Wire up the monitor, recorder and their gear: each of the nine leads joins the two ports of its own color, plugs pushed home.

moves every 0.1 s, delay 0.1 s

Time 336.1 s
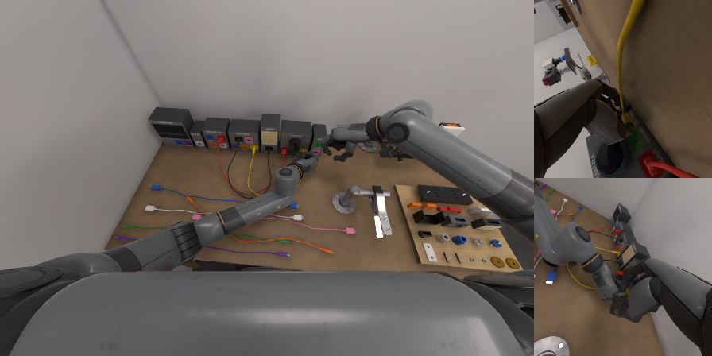C557 R555615345493600502419494559000t526533617i525560615m506535576r488533568e622571255 L538647367496531595401484501012t521470622i526429622m506453620r488467568e445614274 E500558

Rt500499502i500502502 Lm500495503
Rt500498502 Lm500493502
R499501501i500502502 Lm500492501
Rt500498502i500502502 Lm500492500
Rt499498502 Lm500492500
Rt499497503i500502502 Lm500494501
Rt499496503i500502502 Lm500498503
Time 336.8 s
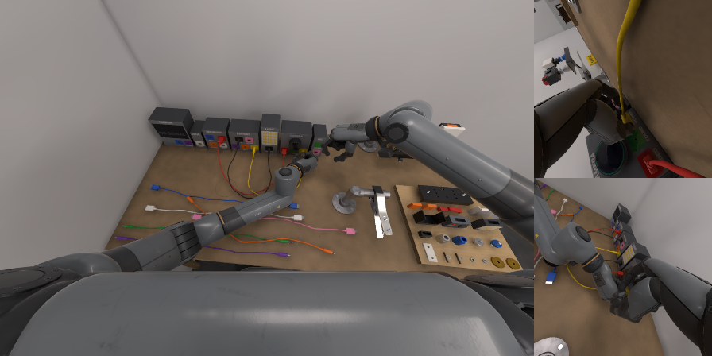C557 R554615345493600501419494559003t526530620i525563618m506535576r488533568e622571255 L538647367496531595401484501015t521470622i526429622m506448618r488467568e445614274 E500558

Rt499495503i500502502 L500501496m500504502
R501499501i500502502 L499499490m500508500
R500498500t500498501i500503502 L498492482m500508500e487501497
R500496500i500503501 L498480472m500506499
R499495499i500503502 L494470465498499499500t499501501i500501502m500499500
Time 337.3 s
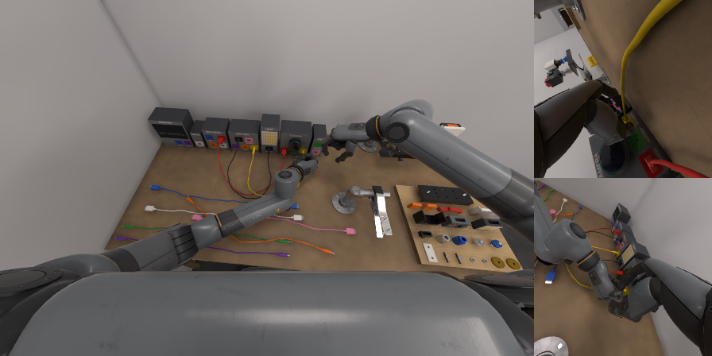C557 R554615345493600501419494559010t524524624i525567621m506535576r488533568e622571254 L537646363496531595401484501012t521470622i526429622m506454619r488467568e442614272 E500558

R500494499i500503501 L488464464495495496500t499502501i500503502m500497500
R500493500 L481465470491490492500t499503501m500496500
R500492500i500503501 L473473479487486489500i500502501
R500491500 L468481487485483486500
R499489500 L467487491484482485500
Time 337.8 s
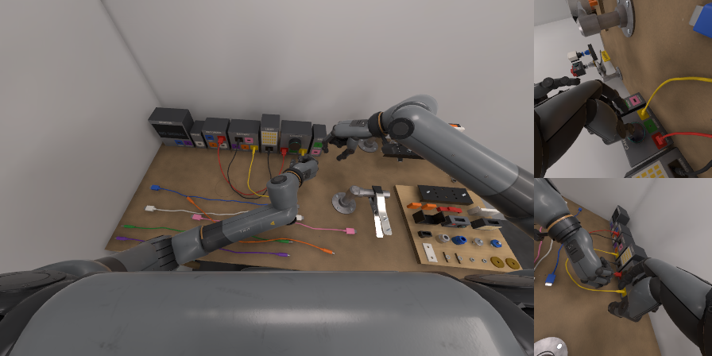C557 R554611345493600502419494559013t525524624i526571623m506535576r488533568e622570255 L528630347488544589401494490014t520473623i525432624m506452619r488467568e432617265 E500558

R499487500i500502501 L467489492484482485500
R500486500 L466490492484482486500
R500486500 L466492493484481486500
R500486500 L466494494484481485500
R500487500 L465495494484482485500
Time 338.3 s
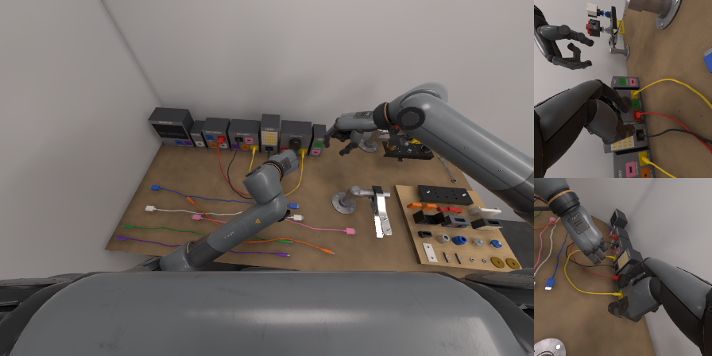C557 R554604345493600502419494559014t525524624i526575625m506535576r488533568e623567256 L510625342479573565411513456015t520473623i525432625m506452619r488467568e431620252 E500558

R500488500 L464497493484482486500
R500489500 L465499493484482486500e498501488
R500491500 L465500494484482486500e491499494
R500493500 L464501494484483486500e495500491
R500494500 L464502494484483486500e502501488
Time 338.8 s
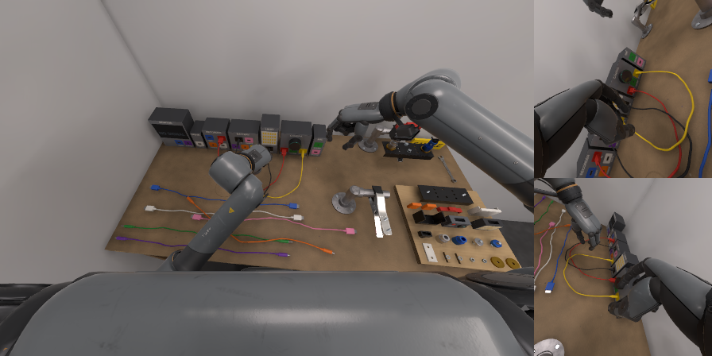C557 R554598345493600502419494559014t525524624i526575625m506535576r488533568e623565256 L490624338486594532436516425015t520473623i525432625m506452619r488467568e431621244 E500558

R500495500 L467502494485484487500e500501492
R500496500 L474501495488487489500e495500496
L481501497492491493500e493499499
R500498500 L490500499496495497500e496499500
R500499500 L496500500498498499500
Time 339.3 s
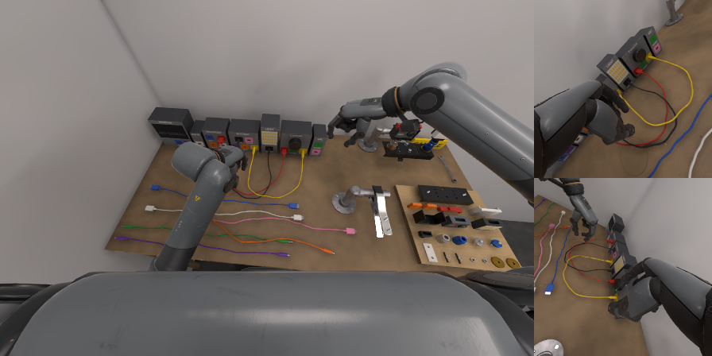C557 R554595345493600502419494559014t525524624i526575625m506535576r488533568e624564257 L475625334504600506461507408015t520473623i525432625m506451619r488467568e429621239 E500558

L499500500
hold
hold
hold
B501500503
B502500512
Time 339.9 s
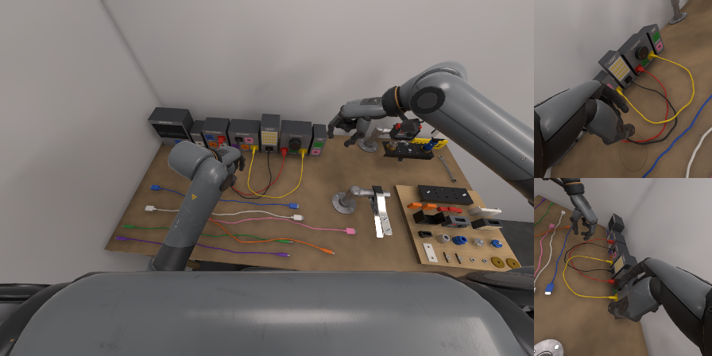C557 R554595345493600501419494559014t525524624i526575625m506535576r488533568e624564257 L474626334505600504462506408015t520473623i525432625m506451619r488467568e429621239 E500558

B505500527
R498500501 L498500500 B508500543
B511501555
B512501563
R499500501 B513501568
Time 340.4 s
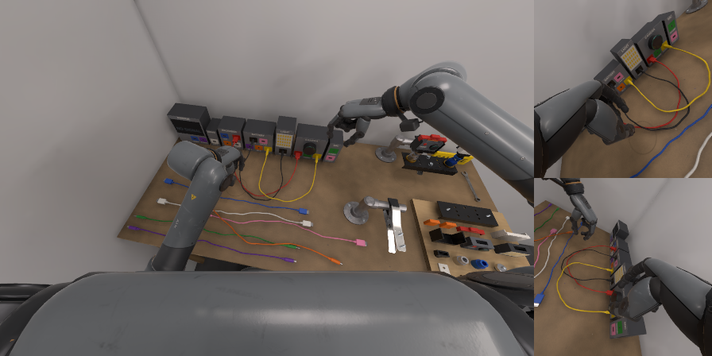C557 R554595346493600502419493559014t525524624i526575625m506535576r488533568e623564257 L473625334504600504462506408015t520473623i525432625m506451619r488467568e429621239 E500558

B514501570
L500500499500499500500 B514501570
B513501566
B512501561
B511501552
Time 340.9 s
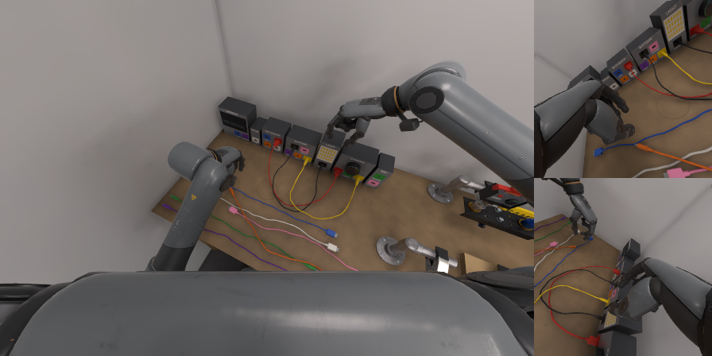C557 R554595346493600501419494559014t525524624i526575625m506535576r488533568e623564257 L473626334504600504463505407015t520473623i525432625m506451619r488467568e429621239 E500558

B508500540
B505500526
L501499499 B502500511
R502499498 L502499499500501500500
hold
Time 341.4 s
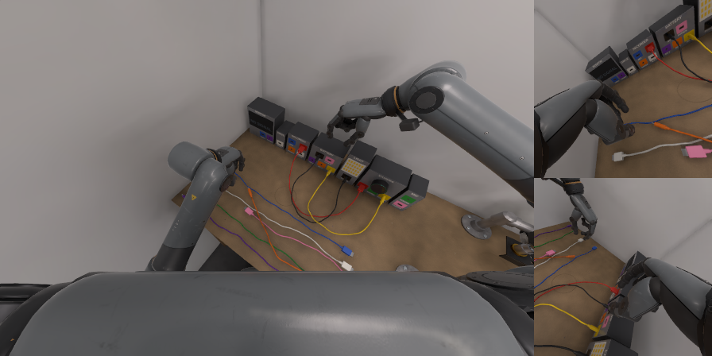C558 R554595345493600501419494559014t525524624i526575625m506535576r488533568e624564257 L473626334505600504463506407015t520473623i525432625m506451619r488467568e429621239 E500558

hold
hold
hold
L496502506501501501500t498516499i502483496m500509480r499493499
L491505513502501502500t497516493i501488487m500505456
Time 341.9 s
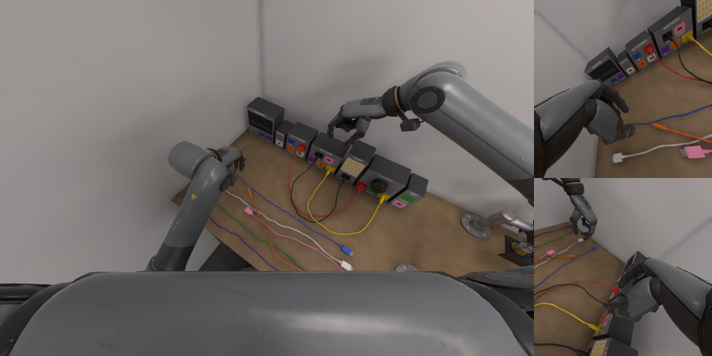C557 R554595345493600501419494559014t525524624i526575625m506535576r488533568e624564257 L474626334505600504462505408015t520473623i525432625m506451619r488467568e429621239 E500558

L483510524503502504500t498510485i501494485
L475515534504503506500t499502486i500504489
L471518540505504506500t499496490i499508495
L471521540505504506500t500492497i500502499
L475527533505503505500t500497499i500505500
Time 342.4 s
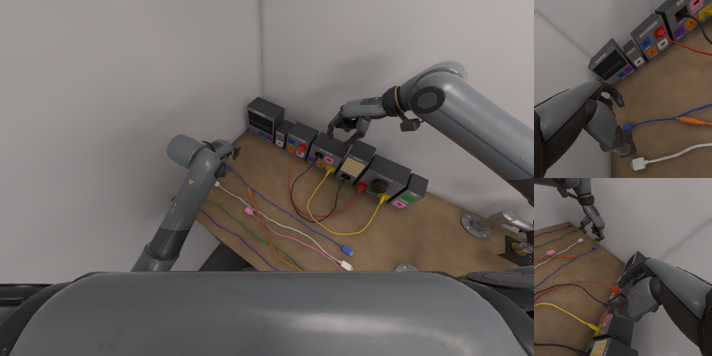C557 R554595345493600502419494559014t525524624i526575625m506535576r488533568e624564257 L463632348497599510457508410026t518484609i526426609m506457575r487460567e424619247 E500558

L482533524504502504500t500496500
L491534514502502503500i500503500
L497531506t500497500
R501500500 L499521501501500500500t500497499i500505498m500500499r500500499
L500510499t500500499i500500499r500500499
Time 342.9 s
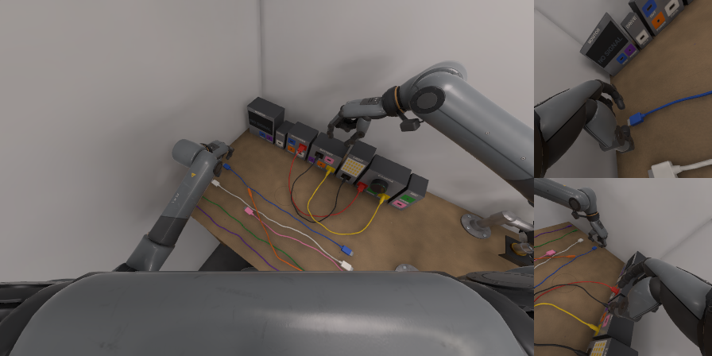C557 R554595345493600501419494559014t525524624i526575625m506535576r488533568e624564257 L455649360491598515453509412018t517478608i526430609m506456575r487460567e421618250 E500558

Lt499500500i500499500r500499500
Lt500501500r500500501
hold
hold
L502504503
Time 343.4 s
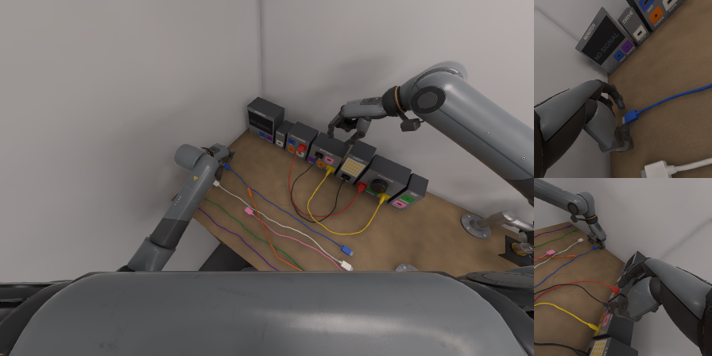C557 R555595346493600501419494559014t525524624i526575625m506535576r488533568e624564257 L455651360491598516453509412017t517477607i526431609m506456574r487460567e421618249 E500558

L503507506500501500500
L502510505
L501511502
L500508499
hold
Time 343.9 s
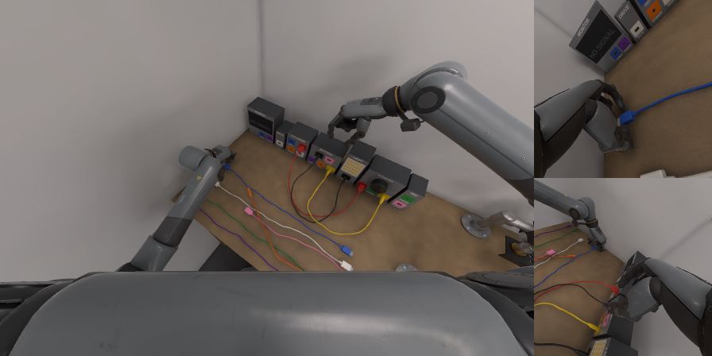C557 R555595345493600501419494559014t525524624i526575625m506535576r488533568e624564257 L456656362491598516452509413017t517477607i526431609m506456574r487460567e422618250 E500558

hold
Lt500500501
Lt500498501i500502500
Lt500496500i500505500
Lt500496500
Lt500496500i500505500
Li499505500
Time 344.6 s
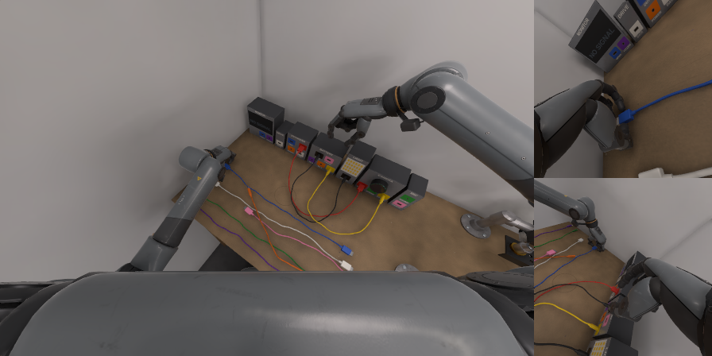C557 R555595346493600502419494559014t525524624i526575625m506535576r488533568e624564257 L456656362491598515452509413012t517474607i526434609m506456574r487460567e422618250 E500558

hold
Lt500498500i499505500
Lt500497500i499505500
Lt500501500i500501500
Lt501499499i500501498m500500499r500500498
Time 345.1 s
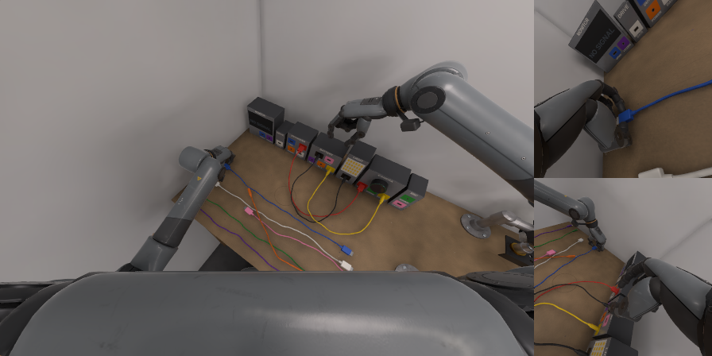C557 R555595346493600502419494559014t525524624i526575625m506535576r488533568e623564257 L456656362491598516452509413006t517471607i525440609m506456574r487460567e422618250 E500558

Lt501498499i500502498m500500497r500500497
Lt501496499i500504498
Lm500500497r500500497
Lm500500497r500500497
Lm500500497r500500497
